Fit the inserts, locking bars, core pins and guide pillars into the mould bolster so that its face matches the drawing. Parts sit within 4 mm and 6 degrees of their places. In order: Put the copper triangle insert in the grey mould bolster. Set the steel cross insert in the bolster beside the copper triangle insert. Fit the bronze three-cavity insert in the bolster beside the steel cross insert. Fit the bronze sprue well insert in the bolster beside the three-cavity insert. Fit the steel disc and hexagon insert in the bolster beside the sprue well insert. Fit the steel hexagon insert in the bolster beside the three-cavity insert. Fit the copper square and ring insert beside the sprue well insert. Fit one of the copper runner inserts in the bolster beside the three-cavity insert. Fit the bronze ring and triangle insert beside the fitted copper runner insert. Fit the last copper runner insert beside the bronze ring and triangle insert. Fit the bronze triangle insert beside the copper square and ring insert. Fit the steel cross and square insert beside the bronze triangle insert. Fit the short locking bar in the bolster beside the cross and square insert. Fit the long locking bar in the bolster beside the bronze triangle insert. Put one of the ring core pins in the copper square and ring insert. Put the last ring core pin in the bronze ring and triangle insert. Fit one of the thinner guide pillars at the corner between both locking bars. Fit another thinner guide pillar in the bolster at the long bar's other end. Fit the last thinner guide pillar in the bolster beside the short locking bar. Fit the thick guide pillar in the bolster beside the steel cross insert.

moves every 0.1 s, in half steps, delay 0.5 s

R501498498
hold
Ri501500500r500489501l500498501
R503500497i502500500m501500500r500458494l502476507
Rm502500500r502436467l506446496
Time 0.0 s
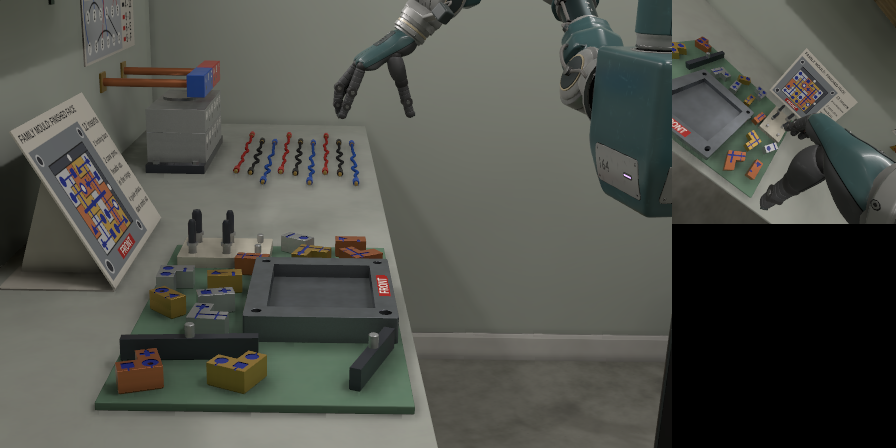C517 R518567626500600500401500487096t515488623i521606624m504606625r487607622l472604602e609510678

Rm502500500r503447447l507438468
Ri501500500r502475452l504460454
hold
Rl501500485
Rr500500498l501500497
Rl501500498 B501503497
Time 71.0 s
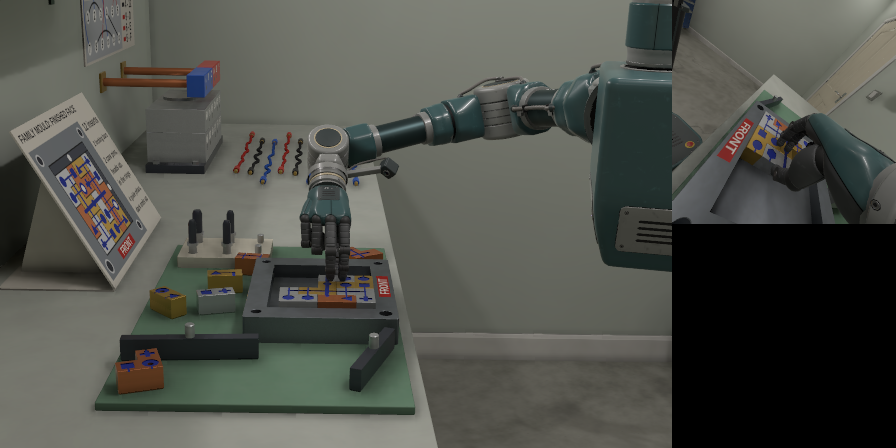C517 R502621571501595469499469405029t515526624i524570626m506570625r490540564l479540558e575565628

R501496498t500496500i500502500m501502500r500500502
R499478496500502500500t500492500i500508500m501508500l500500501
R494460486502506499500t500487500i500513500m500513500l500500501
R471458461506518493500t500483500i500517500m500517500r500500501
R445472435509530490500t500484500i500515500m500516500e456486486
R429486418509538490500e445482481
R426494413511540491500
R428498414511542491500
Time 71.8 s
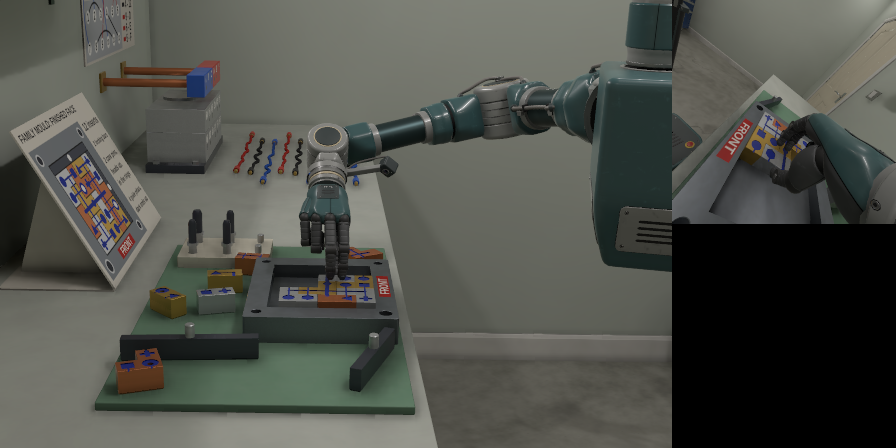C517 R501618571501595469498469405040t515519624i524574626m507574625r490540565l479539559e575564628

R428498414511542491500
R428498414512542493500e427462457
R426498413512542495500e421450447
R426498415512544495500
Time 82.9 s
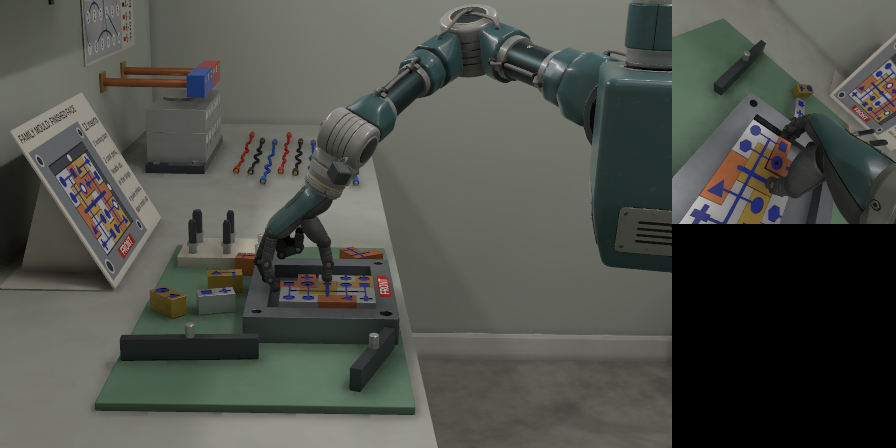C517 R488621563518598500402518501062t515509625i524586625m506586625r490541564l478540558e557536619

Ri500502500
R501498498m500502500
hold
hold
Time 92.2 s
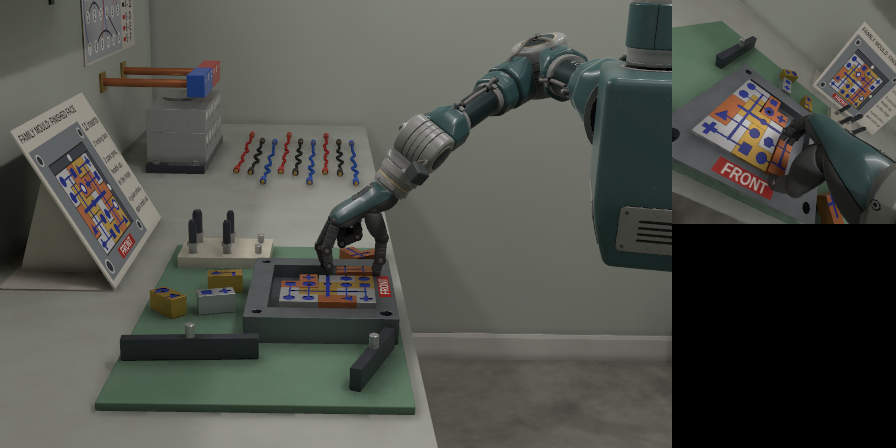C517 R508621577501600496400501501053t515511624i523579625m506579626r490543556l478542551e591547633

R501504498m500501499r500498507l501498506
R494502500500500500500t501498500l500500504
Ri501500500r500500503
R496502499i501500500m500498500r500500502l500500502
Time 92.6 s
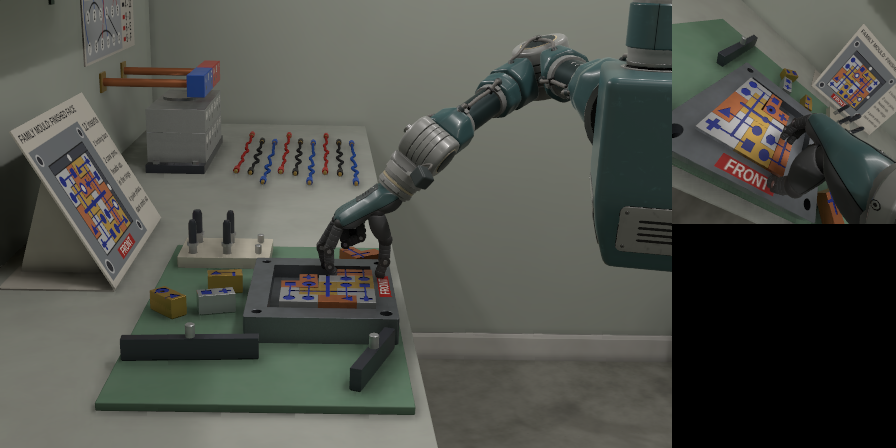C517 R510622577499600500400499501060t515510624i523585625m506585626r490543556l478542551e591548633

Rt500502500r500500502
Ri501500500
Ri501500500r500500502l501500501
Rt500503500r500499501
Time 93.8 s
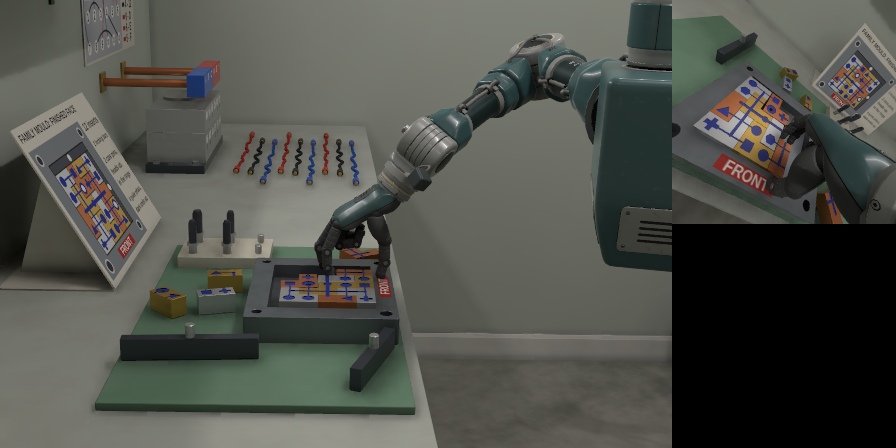C517 R509622577500600500400500501062t515508624i524585625m506584625r490540566l479539559e590547633

R388494477500536500500i500496501e381482457
R390498476500536500500i500498500e387494450
R392498476501536502500e392500441
R392496476501536502500e398502434
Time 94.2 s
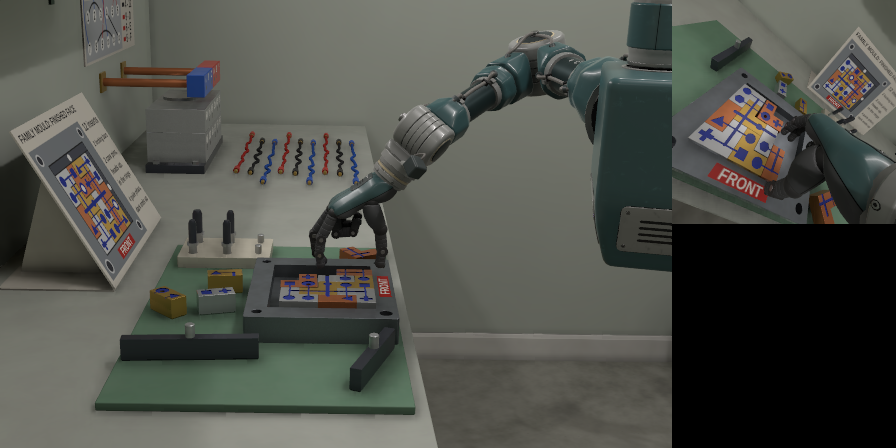C517 R506616577500600501400500505077t515502625i525596625m506592626r490540566l478539559e586545632

R390498476501536502500e404504428
R388498477501536502500e410506421
R390498478501536502500
R394504477500534500500
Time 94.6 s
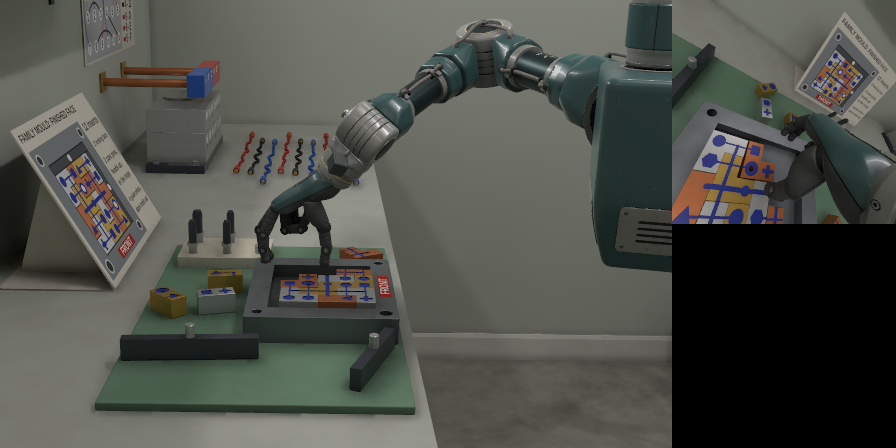C517 R483615572501600500404501529076t515502624i524593626m506592626r490540566l478539559e562541623

R404512480500532500500
R430522485501522502500
R459528491501514502500
R484520498
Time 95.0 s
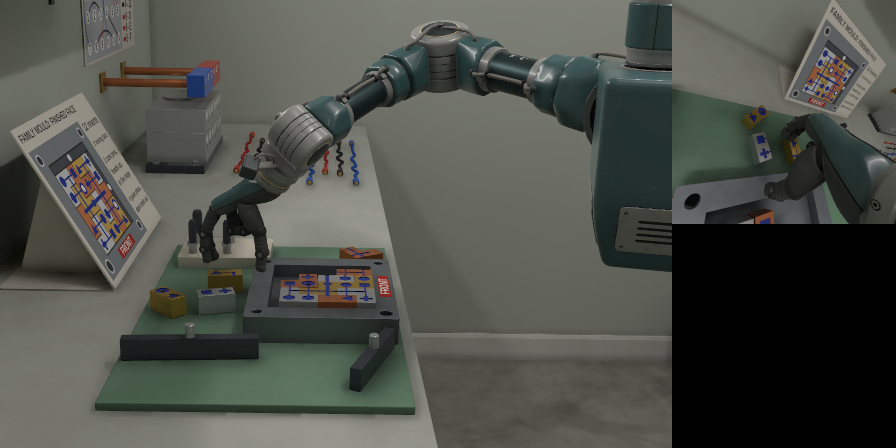C517 R457615567500600500417500555076t515502624i524592625m506592626r490540566l478539559e537542603

hold
hold
hold
hold
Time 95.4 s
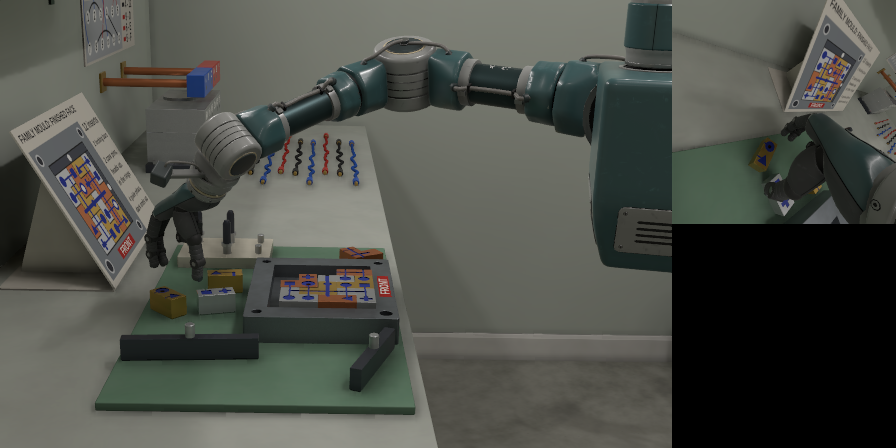C517 R441618563500600500428500570076t515502624i524593625m506592626r490540566l478539559e527547590

R501514498502500501500t500506500i500494500m500496499e498504493
R500530500e494514490
R500536500t500506500i500494500m500495499e496522491
R500532500t500505500i500494500m500495500e498520493
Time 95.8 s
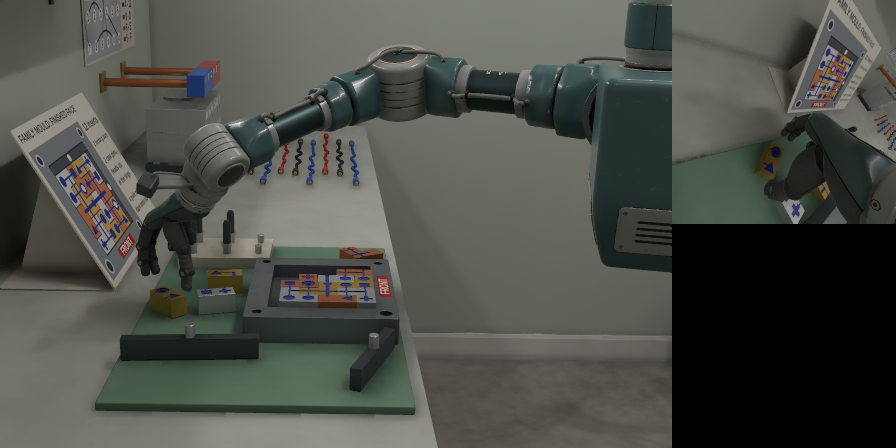C517 R439620563500600500430500571076t515502624i524593625m506592626r490540566l478539559e526549587

R503520497t500505500i500494500m500495500
R503506497t500505500i500495500m500495500
Rt500505500i500495500m500495500
Rt500504500i500495500m500495500
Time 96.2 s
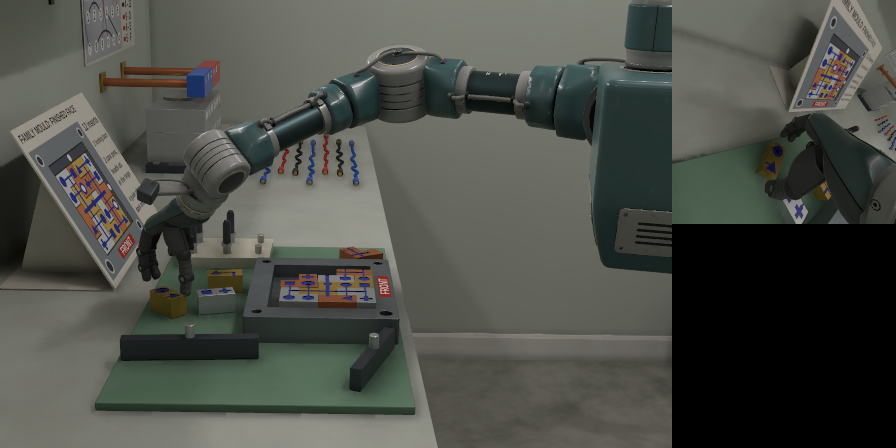C517 R438624563500600501430499571067t515506624i524587625m506589625r490540566l478539559e525551586

Rt500499500i500500501m500495500
Rt500501500i500499500m501500500
Rt501512499i499495499m500496499r500501499l501500499
Rt502524496i499489498m500492498r500500497l501500497
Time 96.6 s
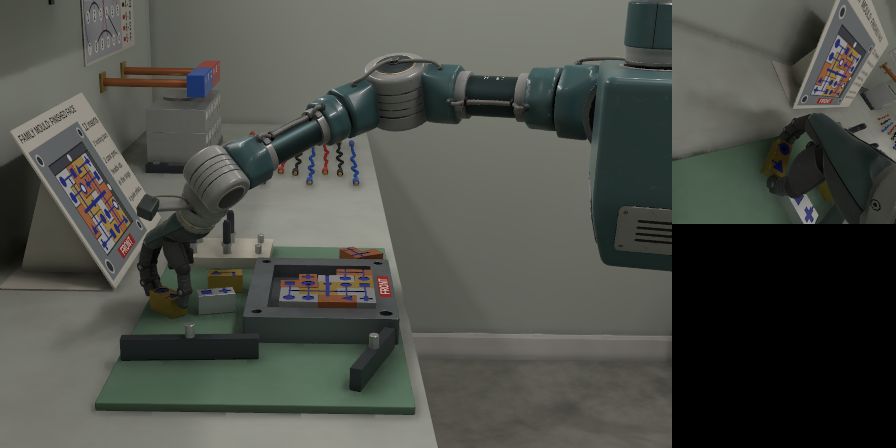C517 R438628563500600501430499571057t515511624i524582625m506584625r490540566l478539559e525553586

Rt502530494i499486498m499487497
Rr500500497
Rt502529494i499484498m500485497r500500497l501500497
hold
Rr500500497
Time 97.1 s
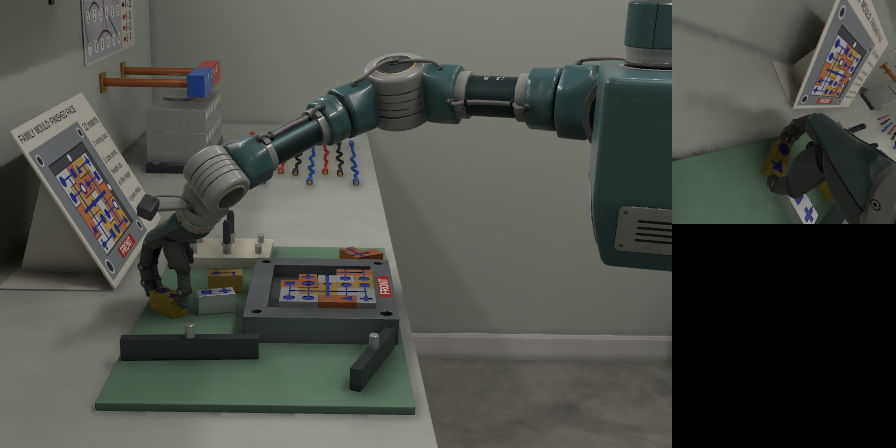C517 R438628563500600501430499571053t515512624i524580625m507580625r490540566l479539559e525553586

Rt502530493r500500497l500500498
R502494499
R502476499
R506452500r500501498l500501499
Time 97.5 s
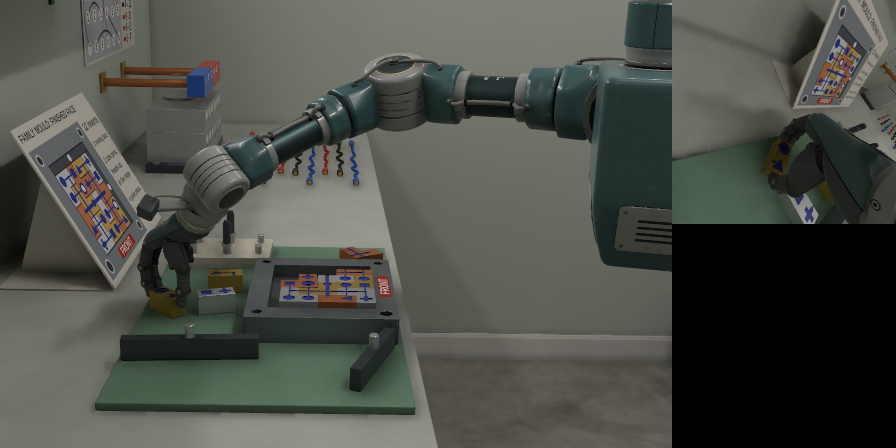C517 R438628563500600501430499571050t515515624i524579625m506580625r490540562l479539556e525553586

R522424504501494502500
R543412510502486501500e535444553
R570428517500478500500t503530493m499486496r499501499l500501499e551448572
R589456523500472500500e568462585
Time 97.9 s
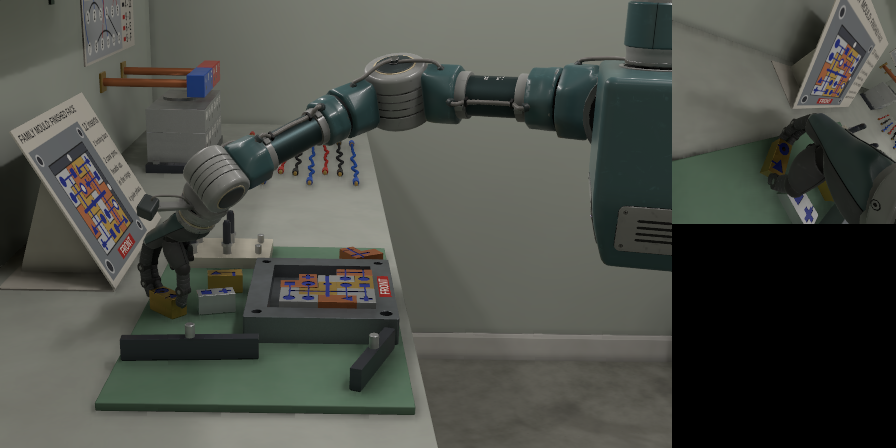C517 R438628563500600501430499571050t515514624i524579625m507579625r491540559l479539553e525553586

R602484528501470498500e577480588
R602492528501468498500r500502499l500501499e583490583
R603498526499468498500e590496579
R603498526499468498500e594500572
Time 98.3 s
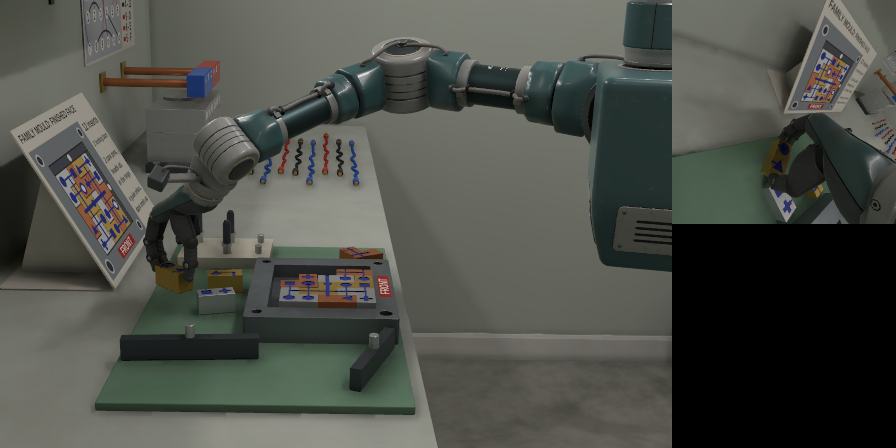C517 R442615565499600502427498568050t515514624i524579625m507579625r491541557l479540552e529545593

R602498528501468498500e600502565
R600496528500466500500e606510558
R601498526500466500500e612514552
R601498526500468500500e620516546
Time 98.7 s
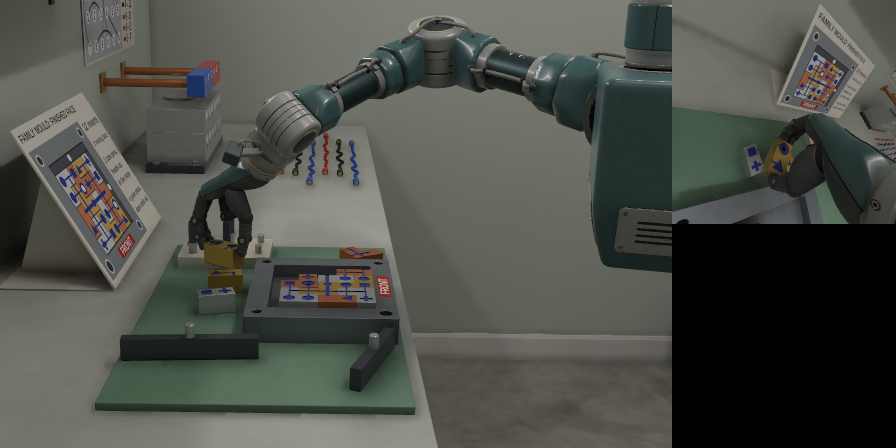C517 R461610571499600502415498552050t515514624i524579625m506579625r490541556l478541551e544539610

R599502525501468498500e623518536
R593506524501470498500e618524524
R570512517500478500500e595524516
R545516510498486499500
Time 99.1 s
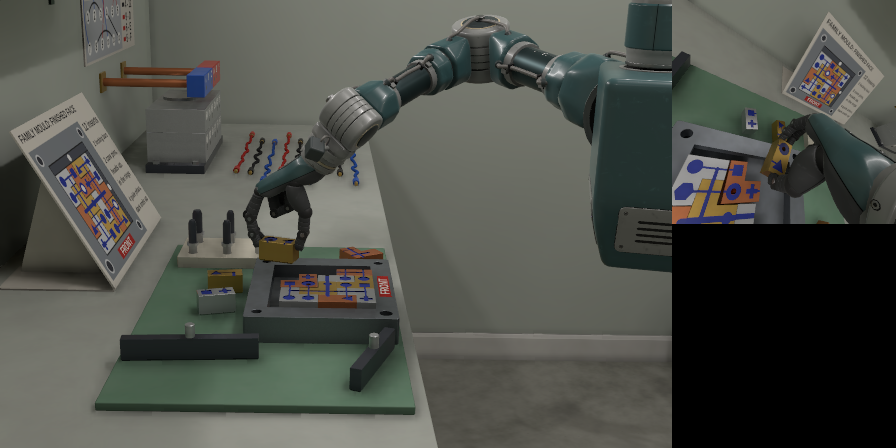C517 R482610577499600501405499531050t515514624i524579625m506579625r490543556l478542551e565540624

R522512504
R506504500501498498500
hold
hold
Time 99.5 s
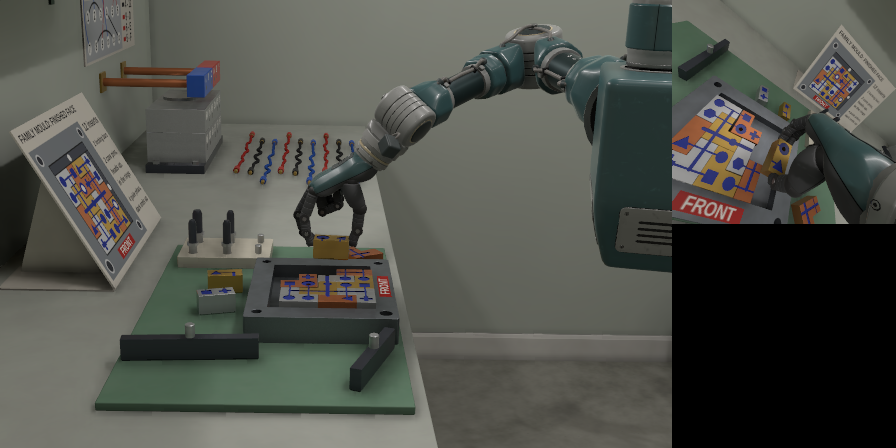C517 R504611584499600502400499506050t515514624i524579625m506579625r490543556l478542551e594545633

hold
R502498499496500499500
R502502501493502496500
R502516501493502496500
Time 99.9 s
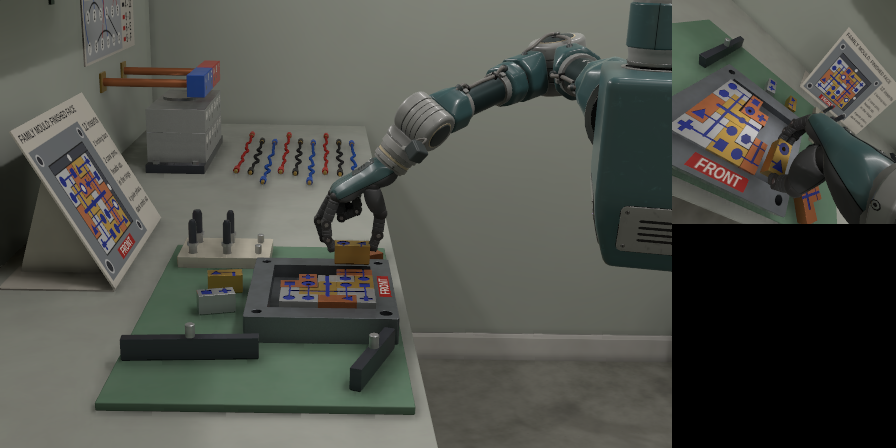C517 R508613585499600501400499502050t515514624i524579625m506579625r490543556l478542551e597546633

R501530496
R504536495
R504528495
R504516495
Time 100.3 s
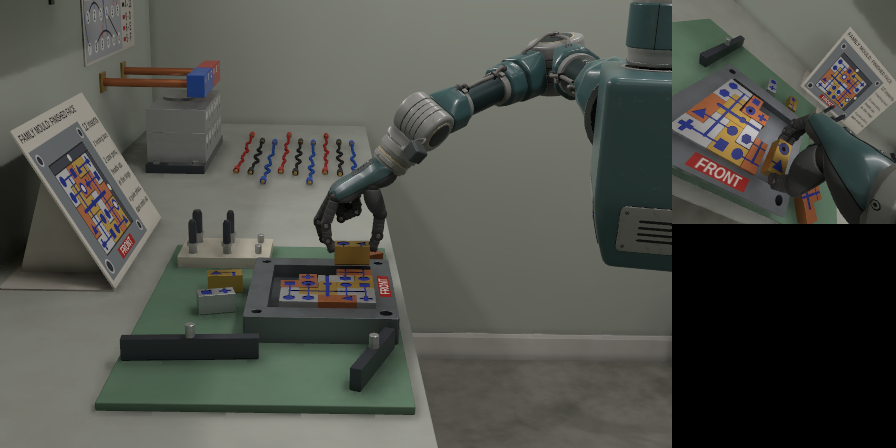C517 R508614585500600499400500502050t515514624i524579625m506579625r490543556l478542551e598546633

R504506493
R504500493
hold
R502498494
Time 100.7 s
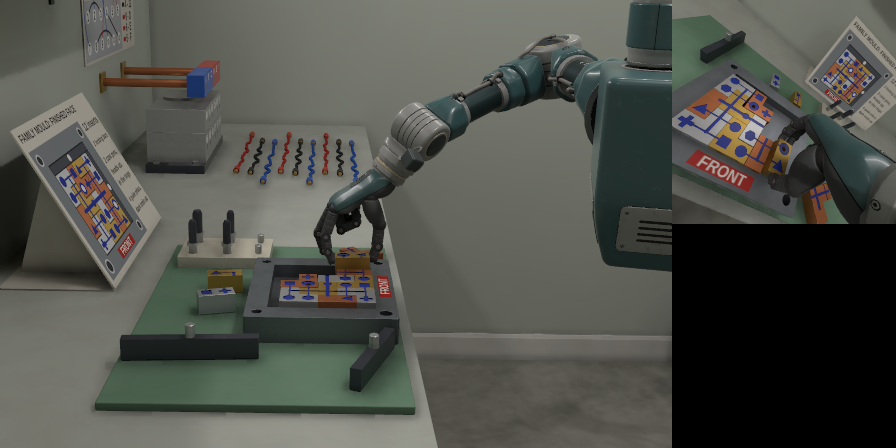C517 R508620585502600497400502503050t515514624i524579626m506579625r490543556l478542551e596548633

hold
hold
hold
Rt504530493
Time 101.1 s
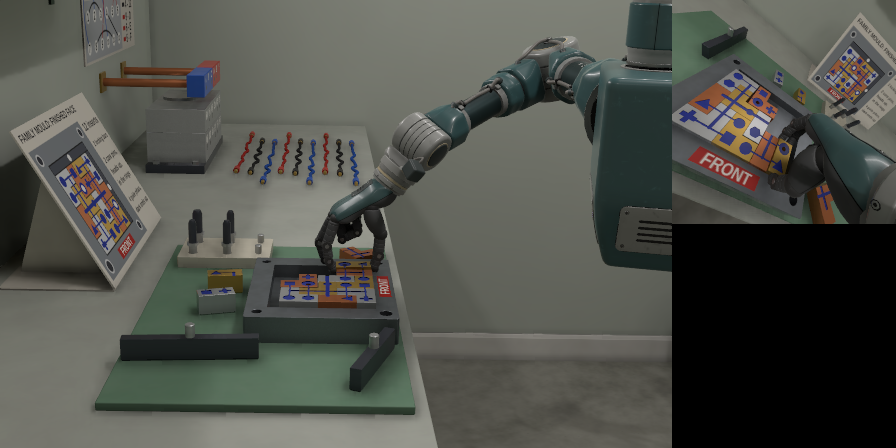C517 R509622584502600497400502503050t515514624i524579626m506579625r490543556l478542551e596548633

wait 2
R503498497t502515498i499492499m500493498
R505498497t499500500i500499500m500499500
Rt500499500i500501500m500501500
R502498499t500498500i500501500m500501500
R509500498503498503500t500498500i500502500m500502500
R513502497507498504500t500498500i500502500m500502500
R513504497505498504500t500496500i500504500m500504500r500499504l500499503
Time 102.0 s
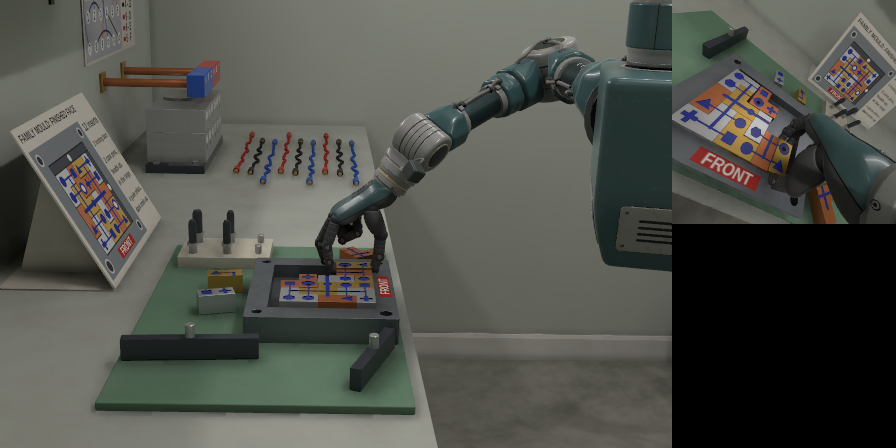C517 R509622584502600497400502503050t515514624i524579626m506579625r490543556l478542551e596548633

Ri500502500m500503500
R501502498t501496500r500498507l501498506
R494502500t501496500i499500500l500499504
R492502500t501496500m500499500r500500504l500500503
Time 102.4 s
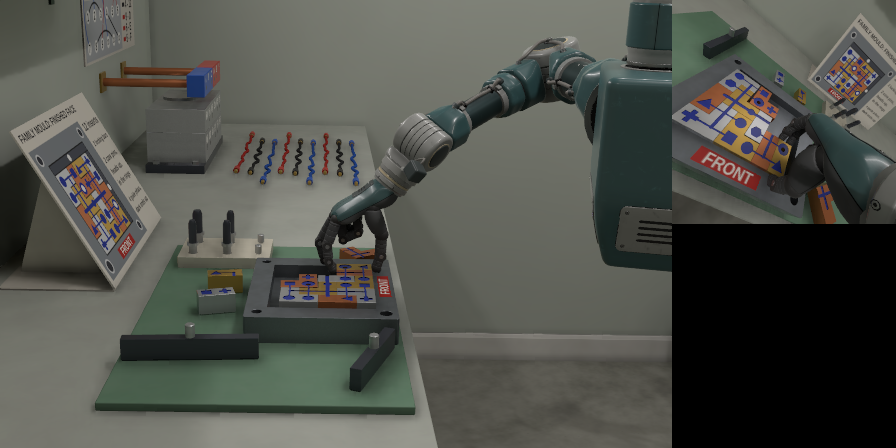C517 R509622584501600498400501502055t514512624i524582626m506582625r490543556l478542551e596549633

Rt500498500i500498500m500497500r500500502l500500502
Rr500500502
Rt499502500
Rr500500502l501500501
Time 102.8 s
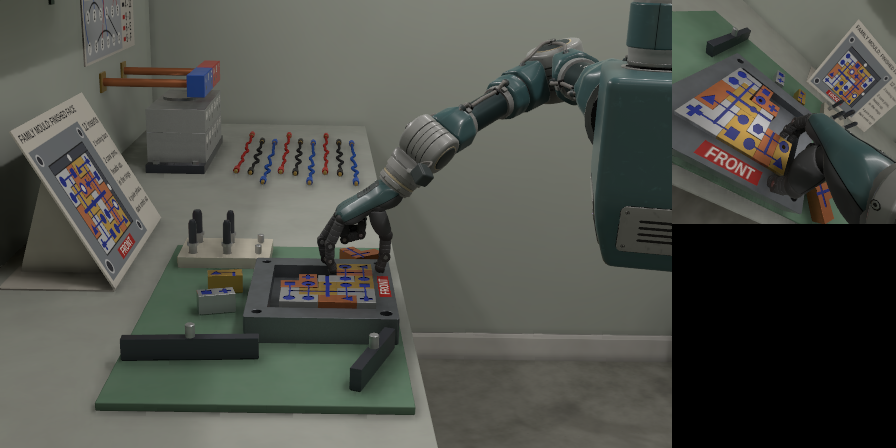C517 R510622584499600500400499501061t515511624i524586626m506587625r490541560l478540554e597549633

Rt499503500
hold
Rt499504500r500499500l500499501
R502498499t499500501i500503500m500504500
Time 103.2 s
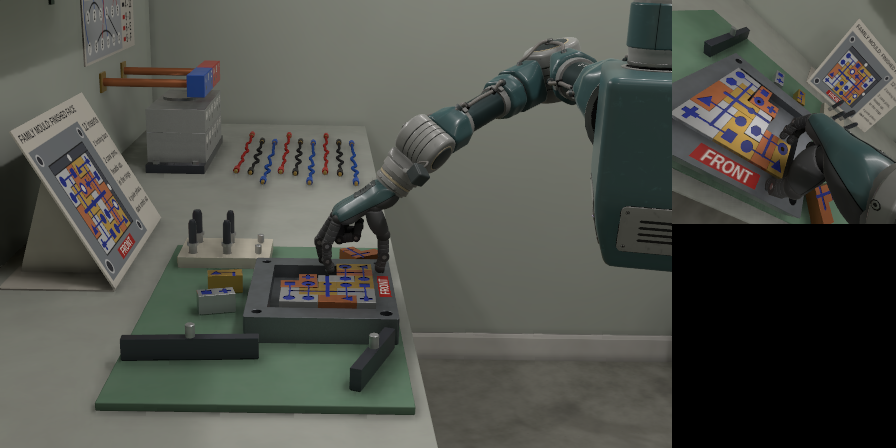C517 R509622584499600500400499501063t516506624i524585626m506585625r490541565l478540558e596549633

R502478501500502500500t499494501i500508500m500508500
R502460507500508500500t499492500
R505460528502530501500t500495500
R506474552502552501500e513492497
R505486564500564500500t501500500
R504492568500568500500
R506498570501570498500
